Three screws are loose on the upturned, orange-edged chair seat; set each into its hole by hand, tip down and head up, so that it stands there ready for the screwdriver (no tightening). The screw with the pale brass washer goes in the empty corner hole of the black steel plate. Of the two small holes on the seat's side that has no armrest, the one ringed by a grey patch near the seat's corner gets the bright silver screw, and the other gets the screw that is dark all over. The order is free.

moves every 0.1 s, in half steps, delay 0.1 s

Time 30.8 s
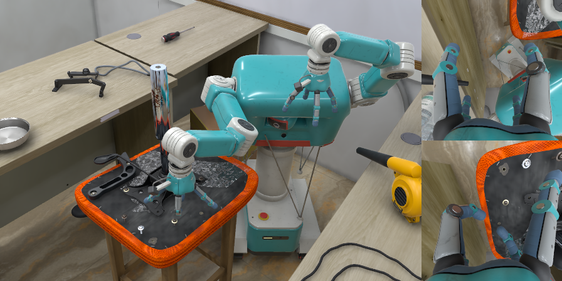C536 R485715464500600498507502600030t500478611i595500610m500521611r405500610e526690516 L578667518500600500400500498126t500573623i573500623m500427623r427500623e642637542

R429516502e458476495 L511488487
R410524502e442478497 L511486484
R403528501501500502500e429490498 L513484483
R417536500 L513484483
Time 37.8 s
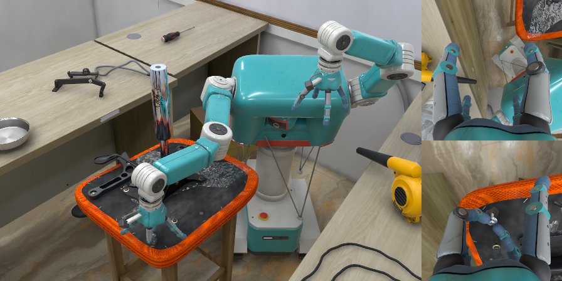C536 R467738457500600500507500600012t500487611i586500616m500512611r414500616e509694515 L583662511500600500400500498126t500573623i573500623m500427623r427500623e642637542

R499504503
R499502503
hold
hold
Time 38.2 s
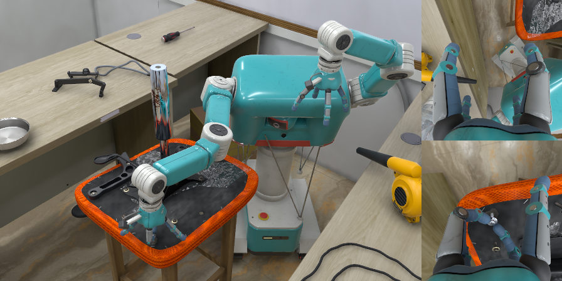C536 R467739457500600500507500600012t500487611i586500616m500513611r414500616e509695515 L583662511500600500400500498126t500573623i573500623m500427623r427500623e642637542

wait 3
R500498500t500502499i502500499m500497499r498500499
Rt500499500i501500500m500499500r499500500
R500494500t500498500m500501500
R500492500t500497500m500503500
R501484502t500495500m500505500
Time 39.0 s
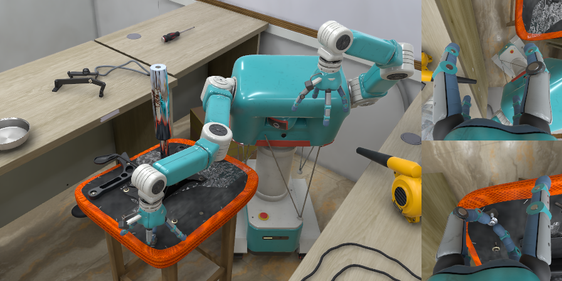C536 R467738457500600500508500600013t500487611i587500616m500513611r414500616e509695515 L583662511500600500400500498126t500573623i573500623m500427623r427500623e642637542

R499476503t500493500i506500496m500508500r494500496
R496460505t500494500i505500497r495500497
R487450513501500502500i509500493r491500493
R464460530500500504500
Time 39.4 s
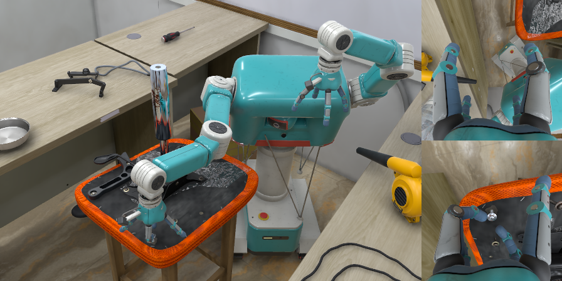C536 R467734457500600500508500600027t500480611i588500615m500520611r412500615e508692515 L583662511500600500400500498126t500573623i573500623m500427623r427500623e642637542

R441478549500500507500
R428492559500500507500i503500497r497500497e500506500
R427496562500500507500e493506500
R438500553500500507500i502500498r498500498e490510499
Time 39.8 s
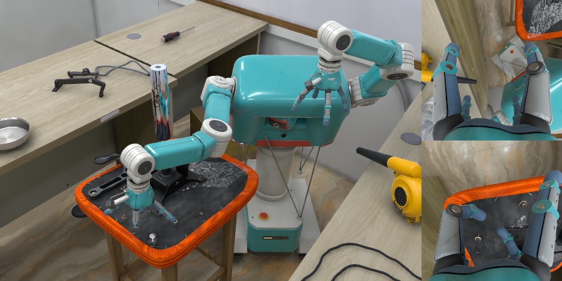C536 R453728468495600500508501600030t500478611i594500610m500522611r406500610e508691515 L583662511500600500400500498126t500573623i573500623m500427623r427500623e642637542

R453504539501500506500i503500497r498500498
R472510523501500506500r498500498
R488512512
R498508504
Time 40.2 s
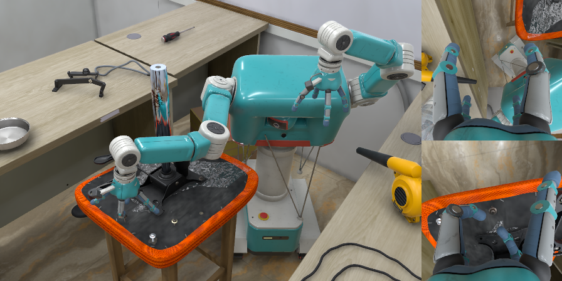C536 R444730475490600500507501600030t500478611i594500611m500522611r407500611e507694515 L583662511500600500400500498126t500573623i573500623m500427623r427500623e642637542

Rr498500498
hold
Rr498500498
Rr498500498
Rr498500498
Rr498500498
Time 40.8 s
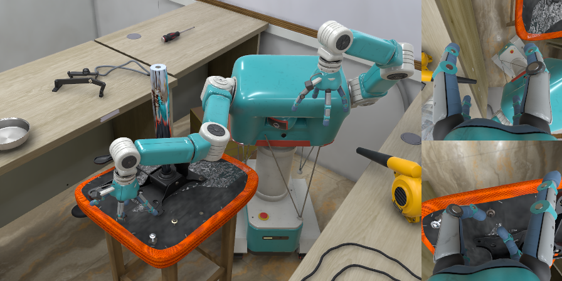C536 R444731475490600500507500600030t500478611i594500611m500522611r410500614e507695515 L583662511500600500400500498126t500573623i573500623m500427623r427500623e642637542

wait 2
R500502500r496500497
R500510500
R500520500
R498526501r497500497
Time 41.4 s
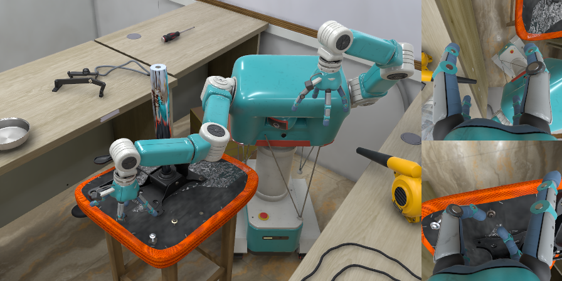C536 R444733475490600500507500600030t500478611i594500611m500522611r408500613e507695515 L583662511500600500400500498126t500573623i573500623m500427623r427500623e642637542

R498522501r497500497
R500514500r497500497
hold
R499500503
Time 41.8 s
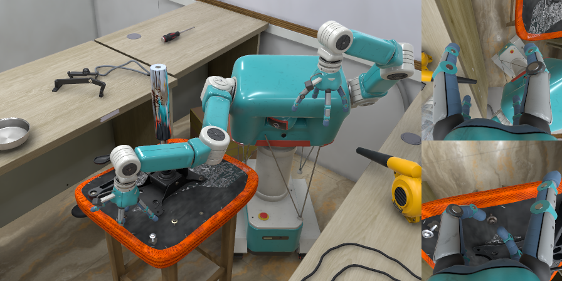C536 R444738475490600500507500600030t500478611i594500611m500522611r407500612e507698515 L583662511500600500400500498126t500573623i573500623m500427623r427500623e642637542

hold
hold
hold
Rt500505500i502500498m500495500
hold
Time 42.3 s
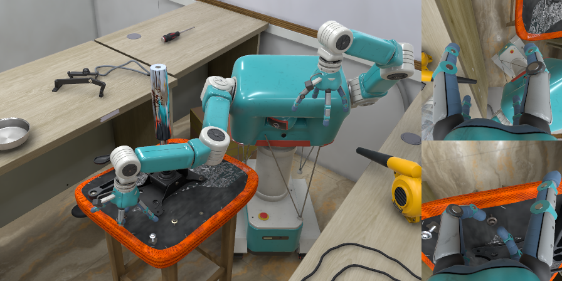C536 R444738475490600500508500600030t500478611i594500611m500522611r407500611e507699515 L583662511500600500400500498126t500573623i573500623m500427623r427500623e642637542

Rm500495500
Rt500504500i503500497m500495500
Ri503500497m500495500
Rt500504500m500495500
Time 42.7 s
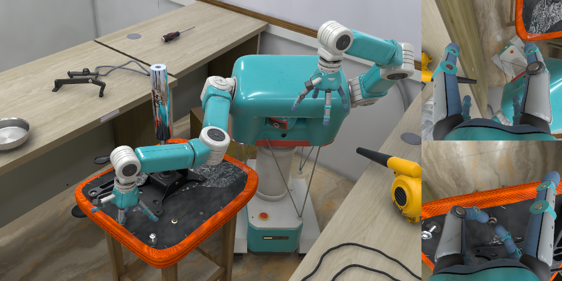C536 R444738475490600500508500600017t500485611i593500611m500515612r407500611e507699515 L583662511500600500400500498126t500573623i573500623m500427623r427500623e642637542

Rt500504500m500494499
Rt500504500m500494499
Rt500501499m500497498
Rt500503497i502500498m500494496r498500499
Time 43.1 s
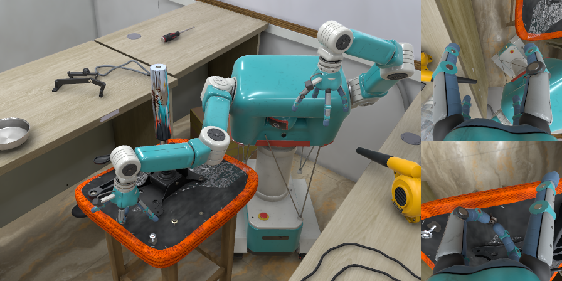C536 R444738475490600500508501600012t500487612i593500612m500512612r407500611e507699515 L583662511500600500400500498126t500573623i573500623m500427623r427500623e642637542

Ri499500500m500494495r501500500
Rt500505496i498500501m500493495r502500502
Rt500506496i498500502m500492495r505500504
Rt500507496i498500501m500491495r505500504
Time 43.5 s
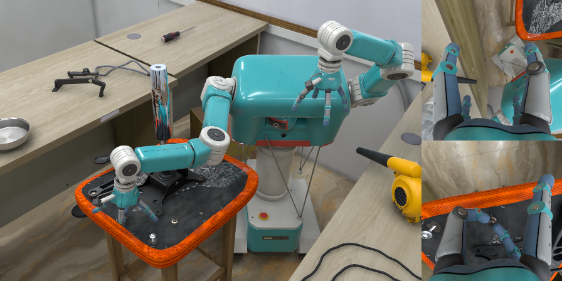C536 R444738475490600500508500600013t500486611i589500615m500512611r408500612e507699515 L583662511500600500400500498126t500573623i573500623m500427623r427500623e642637542

hold
Ri498500501m500490494r505500504e504486500
Rt500507495i494500504r505500504e509464499
Re510450501
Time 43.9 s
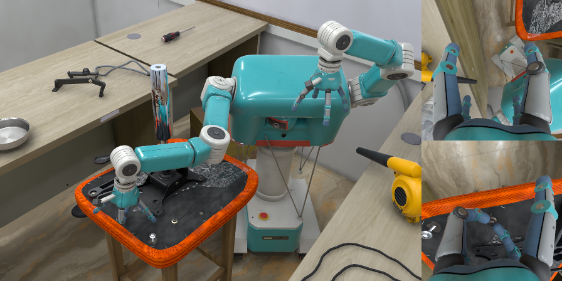C536 R444738475490600500508500600012t500487612i586500617m500512612r414500617e508695515 L583662511500600500400500498126t500573623i573500623m500427623r427500623e642637542

Ri494500503r501500501e508444505
Re501446506
Re498448508
Ri496500502e494448510
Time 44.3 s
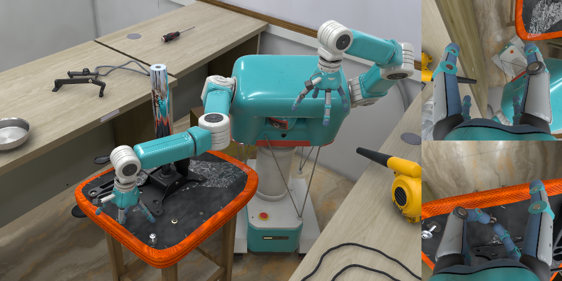C536 R444738475490600500508500600012t500487611i580500620m500512612r416500618e508683516 L583662511500600500400500498126t500573623i573500623m500427623r427500623e642637542

Re488448512
R498498501e485452514
Re483452515
Re481456516
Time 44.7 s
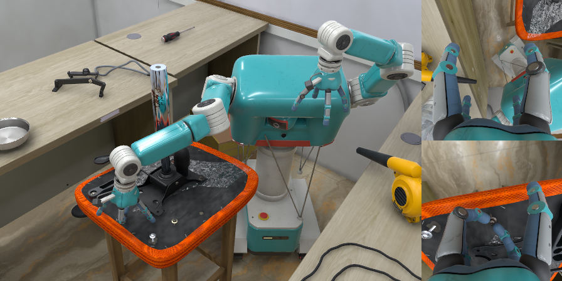C536 R444738475490600500508500600012t500487611i576500622m500512612r415500618e506674518 L583662511500600500400500498126t500573623i573500623m500427623r427500623e642638541

R500488500e481456516 Le499500498
R501476502e483452519
R514460504e505464513
R535456507499498498500
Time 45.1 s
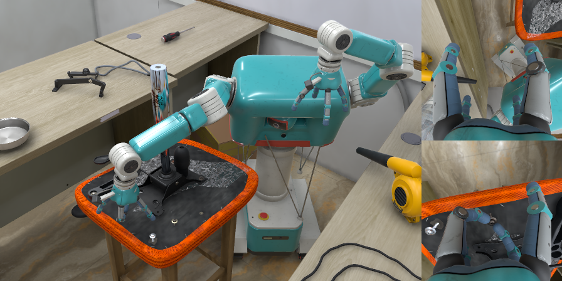C536 R445734475490600500508500600012t500487611i576500622m500513612r415500618e504666521 L583662511500600500400500498126t500573623i573500623m500427623r427500623e642638541

R568464513500498496500
R593486520500500496500e580470513
R607496520500500496500e591470521
R608496522501500495500e587474525
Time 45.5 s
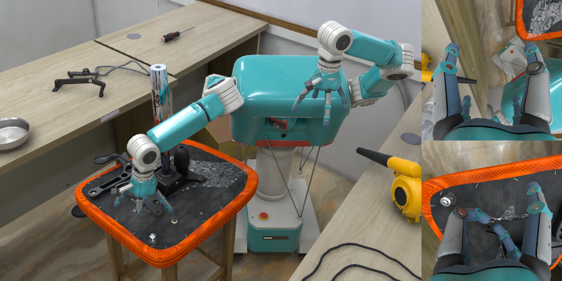C536 R464730478493600500507501600012t500487611i576500622m500513612r415500618e520658524 L583662511500600501400500498126t500573623i573500623m500427623r427500623e642638541

R608496522500500493500e579478528
R607498520500500493500e578480533
R607496520501500495500e566474538
R603498521500500496500e549464543
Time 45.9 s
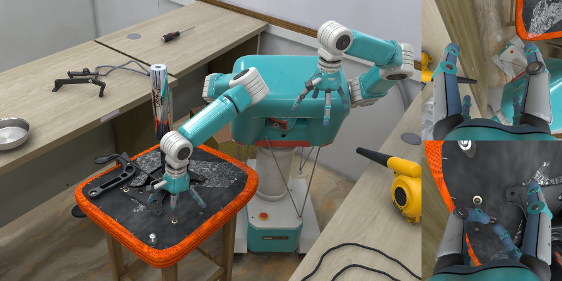C536 R487730483497600500507500600012t500487611i576500622m500513612r415500618e537653532 L583662511500600500400500498126t500573623i573500623m500427623r427500623e642637541

R576504515500500496500e526470533
R537504508e512486516
R508500502
hold
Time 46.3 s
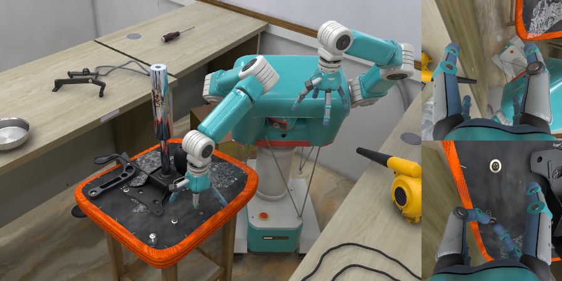C536 R497731485499600500507500600012t500487611i576500622m500513612r415500618e541649536 L583662511500600500400500498126t500573623i573500623m500427623r427500623e642638541

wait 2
R498494501 L501500502
Re499502503 L500506500e501520486
Re502508503 L499516498e500538477
R501496502e505514504 L501526497e501546474
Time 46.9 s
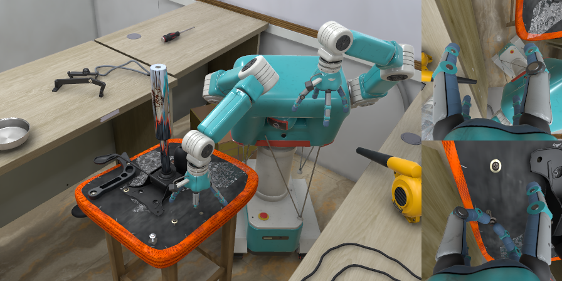C536 R497730485499600500507500600012t500487611i576500622m500513612r415500618e541649536 L583662511500600500400500498126t500573623i573500623m500427623r427500623e642639540

Rt500506496i499500500m500489492e506516506 L501530502502500499500e502548476
Re504518507 L499530503e501546478
Re503520505 L498532501e503542485
R498496501e503522505 L499532503e505540488
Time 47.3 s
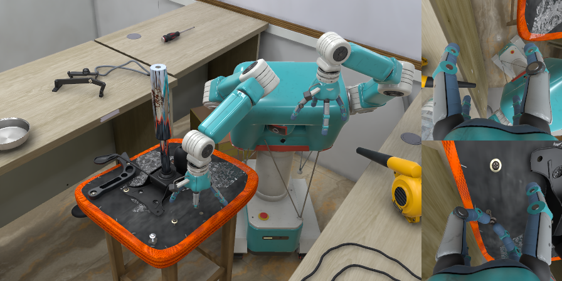C536 R498730485499600500507500600012t500487611i575500622m500513612r415500618e542653537 L583670511501600501400501498126t500573623i573500623m500427623r427500623e642649535

R499496503e503522505 L500530504e506536490
Re505520504 L500524504e507530491
R501498502e504516502 L500518504498500501500e505524492
Re500512500 L500510504e504514495
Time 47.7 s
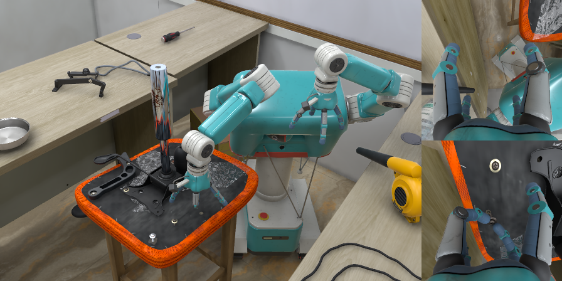C536 R497730485499600500507500600012t500487611i575500622m500513612r415500618e543657538 L583677511501600501400501498126t500573623i573500623m500427623r427500623e643657532

L500502504
hold
L499498503
hold
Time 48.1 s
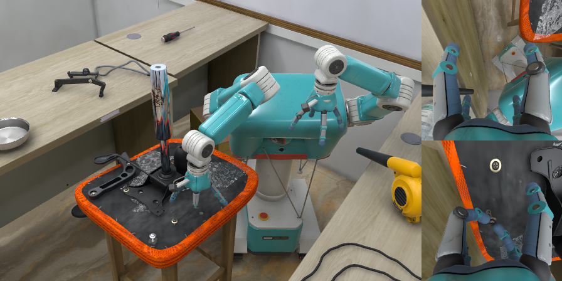C536 R497730485499600500507500600012t500487611i575500622m500513612r415500618e543658539 L583678511500600500400500498126t500573623i573500623m500427623r427500623e644659532

hold
R501500502501508502500
R504502502504518502500e501504497
R508508502506524503500e497500499
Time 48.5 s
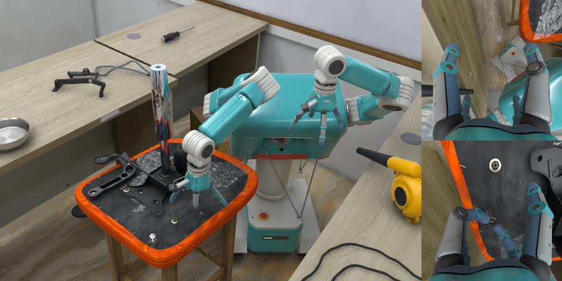C536 R498731485498600501511499599012t500487611i575500622m500513612r415500618e543659538 L583679511500600501400500498126t500573623i573500623m500427623r427500623e644659532

R511512503505526504500e499502498
R514514504505526504500e501502497
R514514504505526504500e501502497
R510508501505524504500e501506495
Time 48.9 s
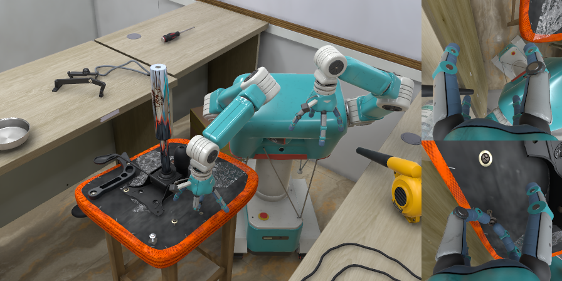C536 R500734486497600505528496596012t500487611i575500622m500513612r415500618e543659538 L583679511500600501400500498126t500573623i573500623m500427623r427500623e644659532

R505504501504520502500
R504502502503510501500
hold
hold
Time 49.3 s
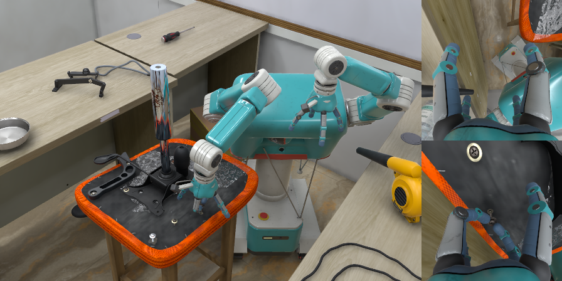C536 R501736486496600509541494591012t500487611i575500622m500513612r415500618e544661537 L583679511500600501400500498126t500573623i573500623m500427623r427500623e644659532

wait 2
R498498501
R498502501
R497504499
R498504501
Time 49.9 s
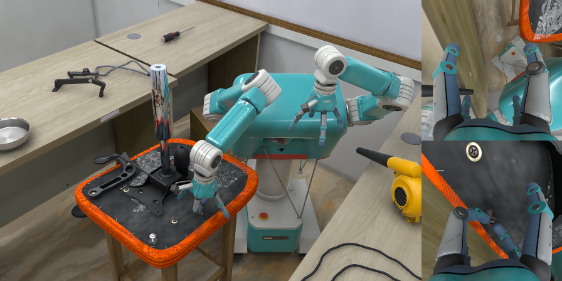C536 R501736486496599509541494591012t500487611i575500622m500513612r415500618e544661537 L583679511500600501400500498126t500573623i573500623m500427623r427500623e644659532

hold
R501500502
R500502500
R500504500
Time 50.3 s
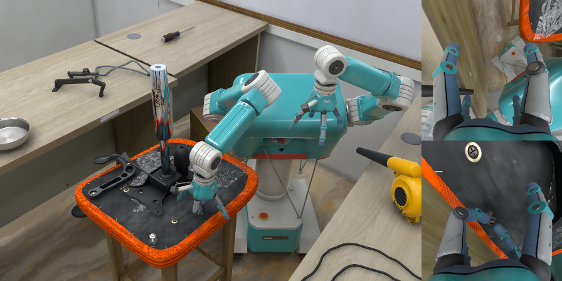C536 R501737486496599509541493591012t500487611i575500622m500513612r415500618e544661536 L583679511500600501400500498126t500573623i573500623m500427623r427500623e644659532

R499504503
R499504503
hold
hold
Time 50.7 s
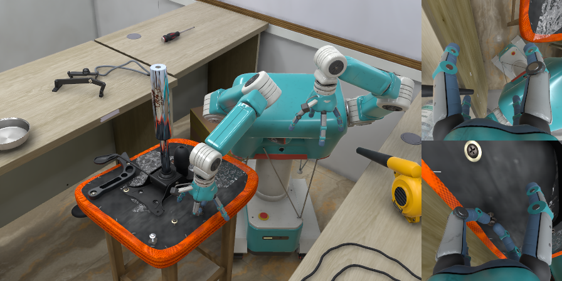C536 R501738486496600509541494591012t500487611i575500622m500513612r415500618e544662536 L583679511500600501400500498126t500573623i573500623m500427623r427500623e644659532

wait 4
Rt500503498m500494496
R501498502t500500501m500499500
R501496502t500498500m500501500
R501494502t500497500m500503500
R500488500t500495500m500505500
R498480501t500493500i509500496m500509500r495500497
R495470499499494498500i514500492r492500494
